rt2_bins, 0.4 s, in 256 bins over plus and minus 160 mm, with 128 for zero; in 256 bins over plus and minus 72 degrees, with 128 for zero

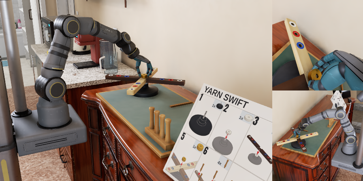R 549 124 110, 1 1 -100, 98 -22 0, 24, tips 10 21 104, 19 55 106, 4 59 105. Base. Camera -118 -1275 565, 38 86 -33, 91 -41 -2

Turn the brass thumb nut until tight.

0 128 129 128 128 128 106 227 129 128 128 128 128 128 128 127 128 128 128 128
